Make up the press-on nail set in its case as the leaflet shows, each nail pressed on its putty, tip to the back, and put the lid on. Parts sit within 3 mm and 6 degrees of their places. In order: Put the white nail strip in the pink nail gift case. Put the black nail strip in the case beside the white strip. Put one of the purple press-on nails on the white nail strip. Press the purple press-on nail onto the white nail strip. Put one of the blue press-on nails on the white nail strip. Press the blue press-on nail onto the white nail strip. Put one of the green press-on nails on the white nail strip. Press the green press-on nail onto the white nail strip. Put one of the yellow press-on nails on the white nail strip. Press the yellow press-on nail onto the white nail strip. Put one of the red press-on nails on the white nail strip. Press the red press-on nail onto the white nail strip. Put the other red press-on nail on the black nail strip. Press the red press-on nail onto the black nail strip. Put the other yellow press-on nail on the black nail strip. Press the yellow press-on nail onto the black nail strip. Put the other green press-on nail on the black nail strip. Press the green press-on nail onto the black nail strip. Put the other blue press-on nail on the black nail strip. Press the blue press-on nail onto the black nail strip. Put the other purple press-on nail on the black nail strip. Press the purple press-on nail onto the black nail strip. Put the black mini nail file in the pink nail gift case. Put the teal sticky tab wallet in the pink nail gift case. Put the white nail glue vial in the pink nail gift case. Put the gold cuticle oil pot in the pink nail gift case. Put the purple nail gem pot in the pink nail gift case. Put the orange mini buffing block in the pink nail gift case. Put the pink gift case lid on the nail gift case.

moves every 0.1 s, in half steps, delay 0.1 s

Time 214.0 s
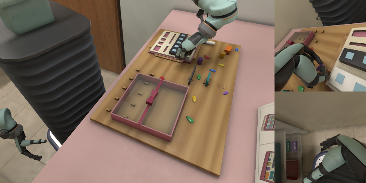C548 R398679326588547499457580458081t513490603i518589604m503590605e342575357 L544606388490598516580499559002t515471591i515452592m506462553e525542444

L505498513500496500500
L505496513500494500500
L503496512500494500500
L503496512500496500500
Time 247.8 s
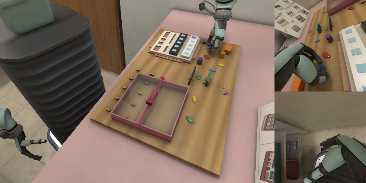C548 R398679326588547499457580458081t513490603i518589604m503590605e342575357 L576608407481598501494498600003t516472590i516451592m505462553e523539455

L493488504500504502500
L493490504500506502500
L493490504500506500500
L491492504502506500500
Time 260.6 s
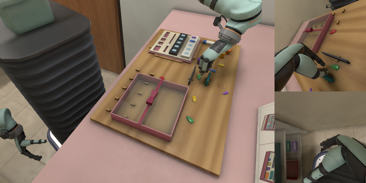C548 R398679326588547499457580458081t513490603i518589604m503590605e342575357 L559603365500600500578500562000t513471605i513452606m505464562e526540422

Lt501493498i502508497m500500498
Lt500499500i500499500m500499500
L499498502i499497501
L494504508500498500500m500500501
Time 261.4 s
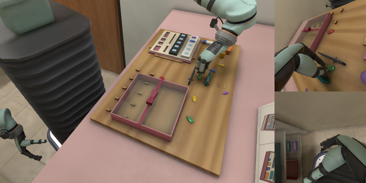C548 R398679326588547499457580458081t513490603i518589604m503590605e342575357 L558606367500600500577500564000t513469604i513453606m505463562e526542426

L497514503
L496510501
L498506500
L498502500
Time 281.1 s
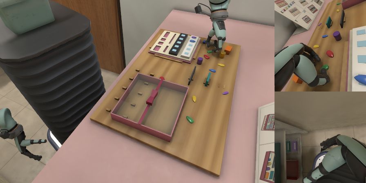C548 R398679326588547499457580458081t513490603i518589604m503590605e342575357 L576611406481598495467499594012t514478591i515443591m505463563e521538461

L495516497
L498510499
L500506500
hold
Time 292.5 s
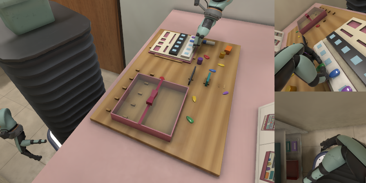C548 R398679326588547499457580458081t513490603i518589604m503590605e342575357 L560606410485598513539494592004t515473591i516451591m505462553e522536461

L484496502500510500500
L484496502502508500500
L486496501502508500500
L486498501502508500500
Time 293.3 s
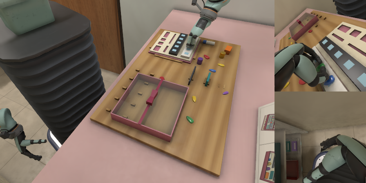C548 R398679326588547499457580458081t513490603i518589604m503590605e342575357 L555607411488598516550492586004t515473591i516451591m505462553e521535463

hold
hold
L498502499
L498504499
L498502499
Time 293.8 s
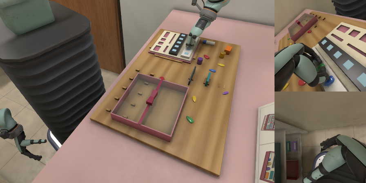C548 R398679326588547499457580458081t513490603i518589604m503590605e342575357 L555607411487598516550492586004t515473591i516451591m505462553e521536462

hold
Lt500494497
Li500503499
Lt500496498
Lt500499500i500501500
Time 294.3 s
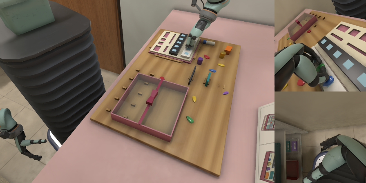C548 R398679326588547499457580458081t513490603i518589604m503590605e342575357 L555608411488598516550492586003t515473590i515451591m505462553e521536462

Lt500501500i500499500
Lt500502500i500498500
Lt500503500i500497500
Lt500504500i500496500
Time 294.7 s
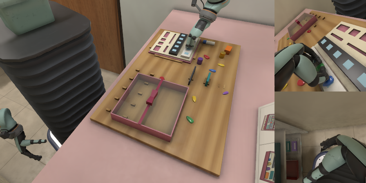C548 R398679326588547499457580458081t513490603i518589604m503590605e342575357 L555608411488598516550492586005t515474590i515451591m505462553e521536462

Lt500504500i500495500
Lt500502500
Li499496501
hold
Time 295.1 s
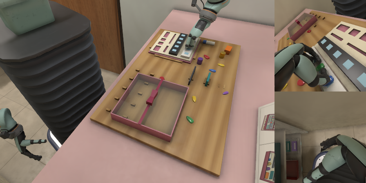C548 R398679326588547499457580458081t513490603i518589604m503590605e342575357 L555608411488598516550492586011t515478590i515446591m505462553e521536462

L498496500
L498486500
L498476499
L501476494498500500500m500501503
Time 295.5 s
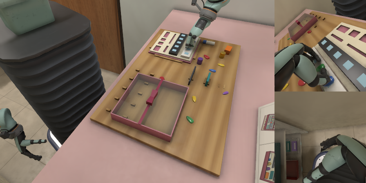C548 R398679326588547499457580458081t513490603i518589604m503590605e342575357 L555605411488598516550492586012t515478590i515444592m505462553e521534463

L504480489495500503500m500500505
L505488485493500504500m500500505
L504494483493500504500m500500505
L506496480491500504500m500501504
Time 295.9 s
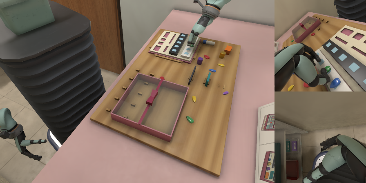C548 R398679326588547499457580458081t513490603i518589604m503590605e342575357 L556603408485598511550498586012t515478590i515444592m505463558e522535461

L506496482491500504500m500501504
L502496489
Lt500499500
L498496499
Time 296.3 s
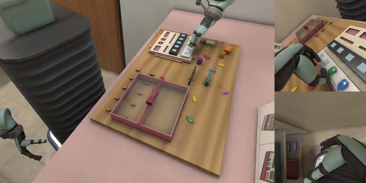C548 R398679326588547499457580458081t513490603i518589604m503590605e342575357 L557603406483598507550502586011t515477590i514444592m505464562e523536459

hold
L498496500500498500500t500502500i500499500
L499496506500496500500
L499496513502492500500
L498498517504490499500
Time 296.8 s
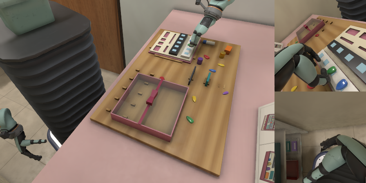C548 R398679326588547499457580458081t513490603i518589604m503590605e342575357 L557603408483598508547501589013t515479590i514443592m505464562e522536461

L496498517504492499500
L497500515502494500500
L497506513502494500500
L497512507
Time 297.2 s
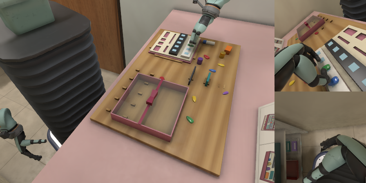C548 R398679326588547499457580458081t513490603i518589604m503590605e342575357 L557604411483598508542500591013t515479590i514443592m505464562e521535464

L499516502500498500500
L498514500
L498508499
hold
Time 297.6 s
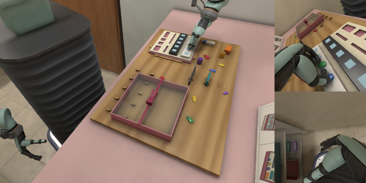C548 R398679326588547499457580458081t513490603i518589604m503590605e342575357 L557607411483598508542500591013t515479590i514443592m505464562e521537463

Lt499500501
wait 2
Lt500495500i500505500
hold
Li501505500
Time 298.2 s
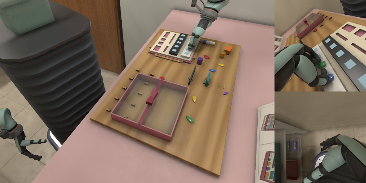C548 R398679326588547499457580458081t513490603i518589604m503590605e342575357 L557607411483598508542500591010t515477590i514445592m505464562e521537463

Li501505500
Lt500498500i501505500
Lt500498500i500505500
Lt500497500i500501500
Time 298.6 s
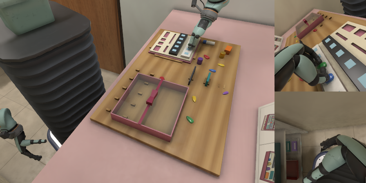C548 R398679326588547499457580458081t513490603i518589604m503590605e342575357 L557608411483598508542500591004t515474590i516451592m505464562e521537463

Lt500501500i500501499
Lt500498499i501504498m500500499
Lt500496498i501506497m500500497
Lt500495498i501506497
Lt500494497i501507496m500500497
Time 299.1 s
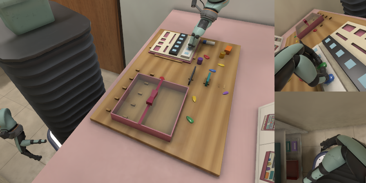C548 R398679326588547499457580458081t513490603i518589604m503590605e342575357 L557608411483598508542500591004t515474590i515451592m506464559e520537463

Lm500500497
hold
Lm500500497
hold
hold
Lm500500498
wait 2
Lt500497499i500504499
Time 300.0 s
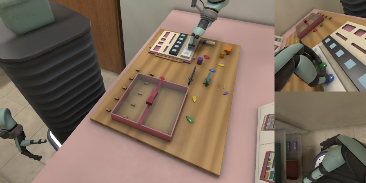C548 R398679326588547499457580458081t513490603i518589604m503590605e342575357 L557608411483598508542500591004t515474590i515452592m506464554e520537463

Lt499500500i500501500m500500501
Lt500501500i500499500
Lt500502500i500498500
Lt500503501i500497500
Lt500504500i500496500
Lt499506501i499496500
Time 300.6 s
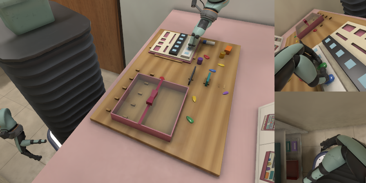C548 R398679326588547499457580458081t513490603i518589604m503590605e342575357 L557608411483598508542500591007t514476590i515449592m506464555e521537463

hold
Lt500504500
Lt500503500
Lt500503500
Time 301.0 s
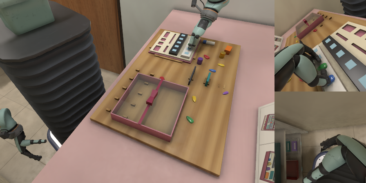C548 R398679326588547499457580458081t513490603i518589604m503590605e342575357 L557607411483598508542500591013t514480590i515446592m506464555e521537463

Lt500502500
L500494500
L500486500t500501500
L500480498t500499500i500498499m500500501
L497478497t500496499m500500504
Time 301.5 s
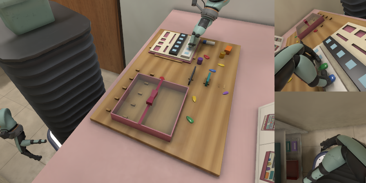C548 R398679326588547499457580458081t513490603i518589604m503590605e342575357 L557605411483598508542500591014t514480590i515445591m506464555e521536463

L500480492498500500500m500500505
L503488485t500497500m500500505
L501494479499500502500t500499501m500500504
L503496479497500503500
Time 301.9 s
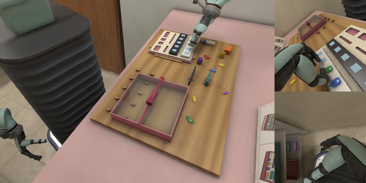C548 R398679326588547499457580458081t513490603i518589604m503590605e342575357 L557603408482598507542501591011t514477590i514444591m506464561e522536462

L502496483t500500501
L500496492
hold
hold
L496496507501506498500
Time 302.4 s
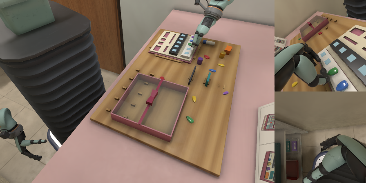C548 R398679326588547499457580458081t513490603i518589604m503590605e342575357 L558603406481598506542503591011t514477591i515444591m506464562e522537460

L493496514501512498500
L491496516502512500500
L491498516502512500500
L491498516501512498500
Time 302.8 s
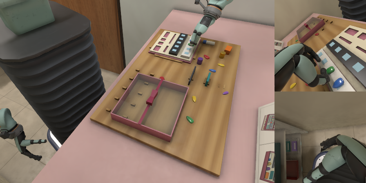C548 R398679326588547499457580458081t513490603i518589604m503590605e342575357 L557603409482598508548501587011t514477591i515444591m506464562e522536461

L491500516501512498500
L494508510502508500500
L497516503502504500500
L498516500
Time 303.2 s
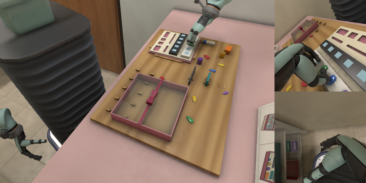C548 R398679326588547499457580458081t513490603i518589604m503590605e342575357 L556605412484598510555500584011t514477591i515444591m506464562e522537461

L498508500
L498502500
hold
hold
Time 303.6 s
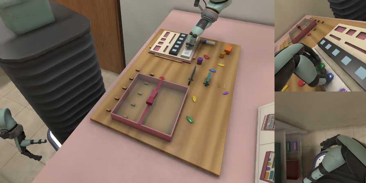C548 R398679326588547499457580458081t513490603i518589604m503590605e342575357 L556607412484598511555499583011t514477590i515444591m506464562e521538460

Lt500497500i500502500
Lt500495500i500504500
hold
Li500504500
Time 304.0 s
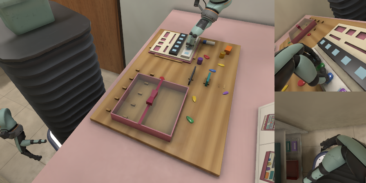C548 R398679326588547499457580458081t513490603i518589604m503590605e342575357 L556607412485598511555499583005t514473590i515447591m506464562e521538460

Li500504500
Li500504501
Lt500498500i500501500
Lt500501499
Lt501499498i501503498m500500499
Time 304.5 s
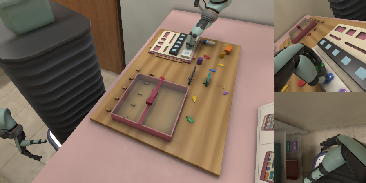C548 R398679326588547499457580458081t513490603i518589604m503590605e342575357 L556608412484598511555499583003t514473590i515450592m506464562e521538460

Lt501497498i501506497m500500497
Lt501496498
L498496499t501494498i501506497m500500497
Lm500500497
hold
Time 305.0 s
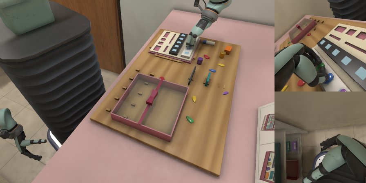C548 R398679326588547499457580458081t513490603i518589604m503590605e342575357 L556607412485598511555499583004t515473590i515450591m506464558e521538460

Lm500500497
hold
hold
Lm500500498
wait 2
Lm500499499
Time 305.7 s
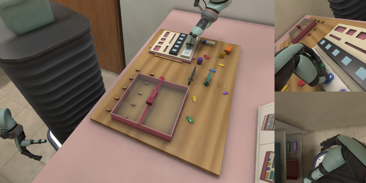C548 R398679326588547499457580458081t513490603i518589604m503590605e342575357 L556607412484598511555499583004t515473590i515450591m506463554e521538460

L498494500
L498492500
L498492499500498500500
L498494499500492500500
L498494500500484500500
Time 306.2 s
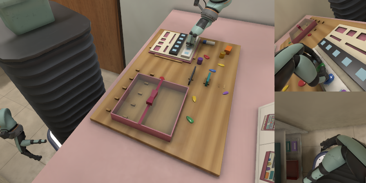C548 R398679326588547499457580458081t513490603i518589604m503590605e342575357 L556607412484598511553499585004t515473590i515450591m506463553e521537462

L496496501500482500500
L496498499500482500500
hold
L498500500500496500500
